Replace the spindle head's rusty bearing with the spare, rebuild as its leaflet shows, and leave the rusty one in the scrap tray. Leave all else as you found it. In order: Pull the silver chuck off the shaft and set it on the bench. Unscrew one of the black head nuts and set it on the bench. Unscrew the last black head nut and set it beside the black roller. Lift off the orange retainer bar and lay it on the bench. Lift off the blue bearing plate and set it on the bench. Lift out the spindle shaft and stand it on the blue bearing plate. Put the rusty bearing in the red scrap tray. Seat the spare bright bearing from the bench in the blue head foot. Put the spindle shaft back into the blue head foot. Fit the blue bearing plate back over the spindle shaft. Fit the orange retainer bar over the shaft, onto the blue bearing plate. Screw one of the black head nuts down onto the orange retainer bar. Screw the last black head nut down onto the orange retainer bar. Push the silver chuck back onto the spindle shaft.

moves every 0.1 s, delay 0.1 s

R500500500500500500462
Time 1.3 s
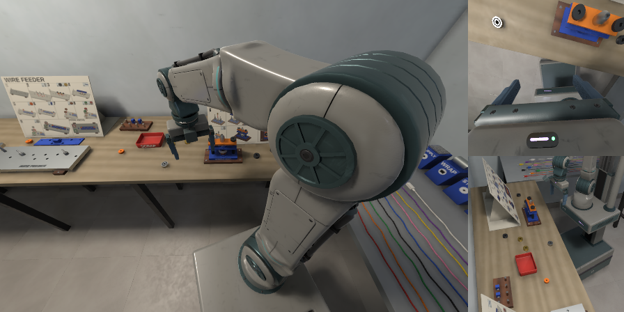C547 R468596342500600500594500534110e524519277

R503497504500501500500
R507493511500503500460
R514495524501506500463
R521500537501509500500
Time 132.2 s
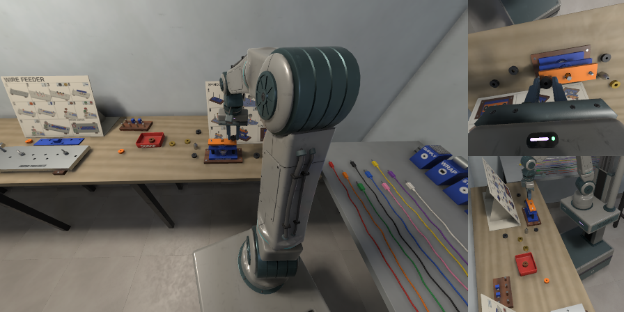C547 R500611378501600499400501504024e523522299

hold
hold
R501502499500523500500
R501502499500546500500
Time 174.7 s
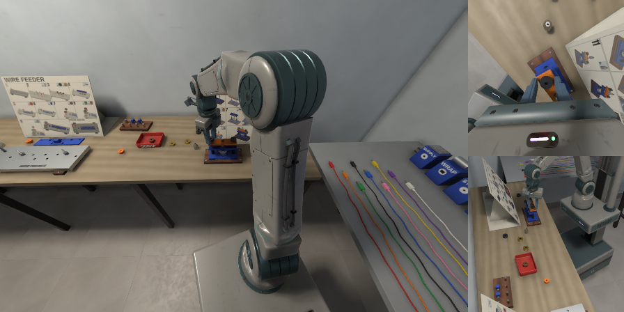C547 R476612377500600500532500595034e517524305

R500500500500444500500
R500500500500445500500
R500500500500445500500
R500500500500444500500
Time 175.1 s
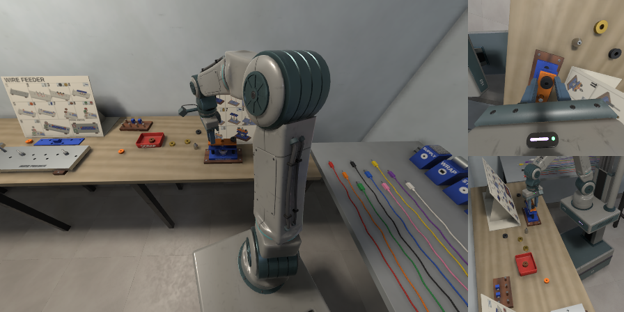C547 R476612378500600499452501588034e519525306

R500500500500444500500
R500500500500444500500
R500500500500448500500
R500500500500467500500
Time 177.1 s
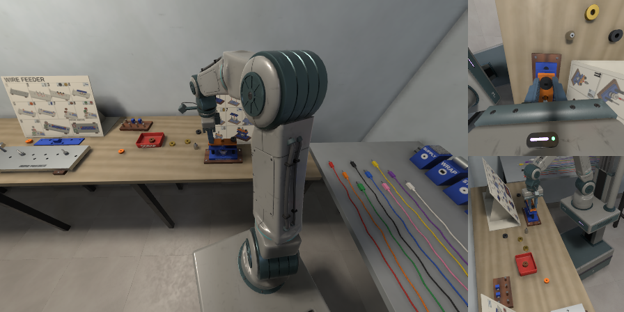C547 R476612378500600499495501600024e518525306

R501500499500557500500
R501500499500557500500
R501500499500556499500
R501500499500556499500
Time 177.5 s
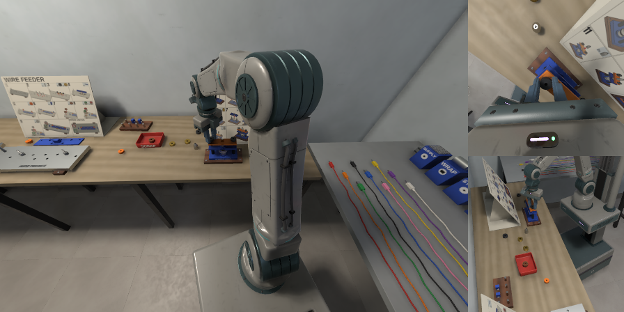C547 R476612378500600499571501570024e516525305

R501500499500556499500
R501499499500556499500
R501499498500556499500
R501499498500556499500
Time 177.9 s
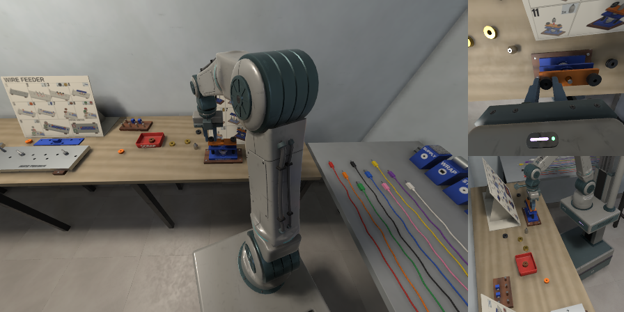C547 R476612378500600499600500494024e514524304

R501499498500556499500
R501499498500556500500
R501499499499556500500
R500499499499556500500
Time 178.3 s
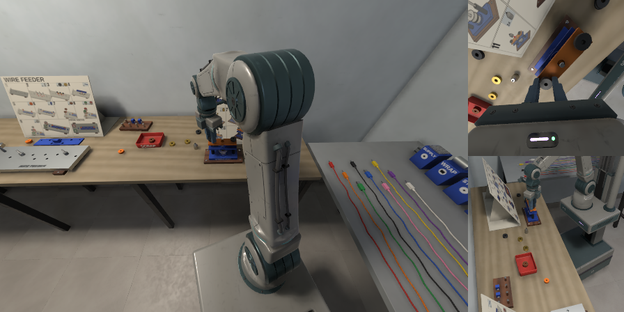C547 R476612378500600500563500422024e513524303

R500499499500556500500
R500499499500556500500
R500499499499552500500
R500499499499533500500
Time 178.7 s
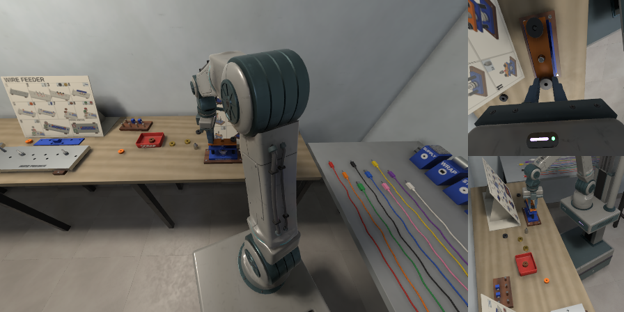C547 R476613378500600500484500401024e511524302

R500499499500512500500
hold
hold
R500499499500500500510
hold
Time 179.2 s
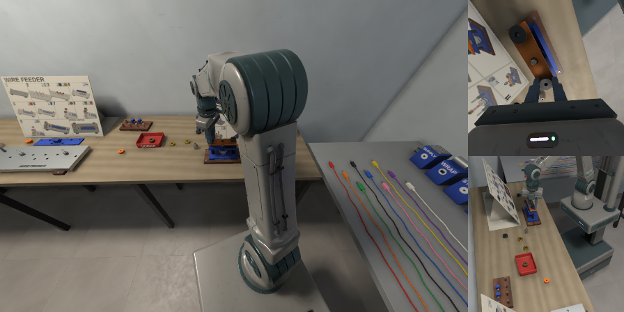C547 R476613378500600500465500406024e510524302

hold
hold
R500500501499496500500
R500500500499477500500
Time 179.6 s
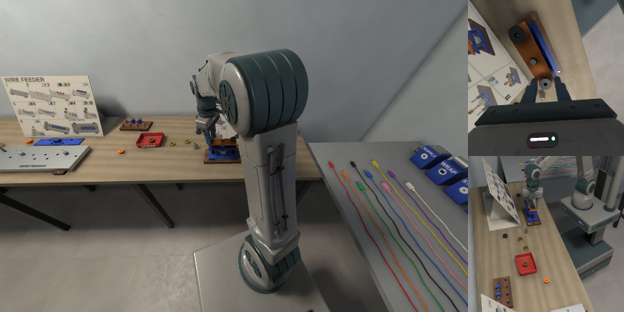C547 R476612377500600500465500406034e510524302

R500501500500456500500
R500500500500446500500
R500500500500444500500
R501500500500444500500
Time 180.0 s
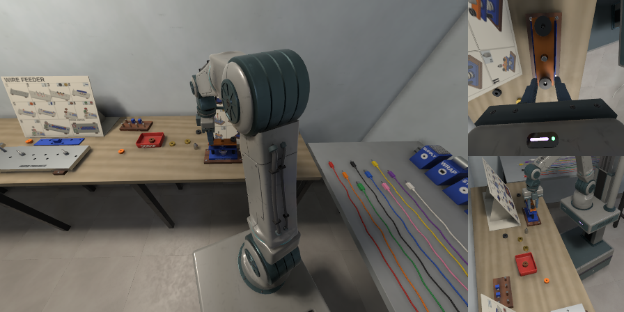C547 R476612378500600499519499402034e511524303

R501500500500444500500
R500500500500444500500
R499500500500444500500e507501504
R500500500500444500500
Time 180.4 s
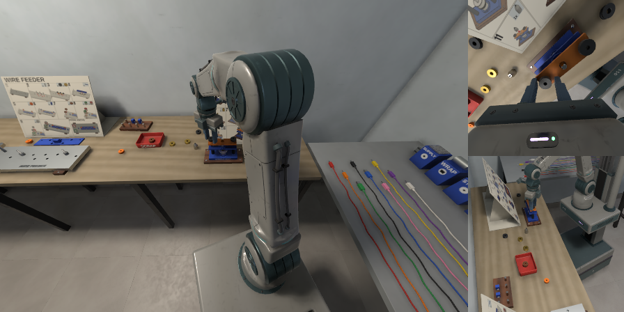C547 R476612378500600500586499449034e513524303

R501500500499444500500
R500500500499444500500
R500500501500445500500
R500500500500445500500
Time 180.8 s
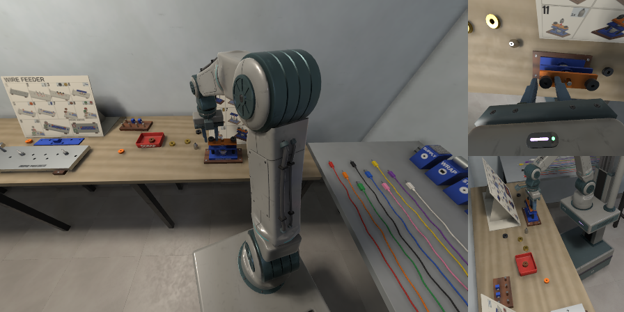C547 R476612378500600499596500530034e516524305

R500500499500444500500
R500500500500444500500
R500500500500444500500
R500500500500444500500
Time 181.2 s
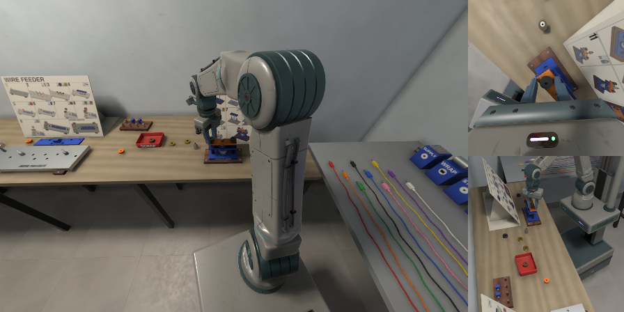C547 R476612378500600499542500591034e517524305

R501500500500444500500
R500500500500444500500
R500500500500444500500
R500499500500444500500
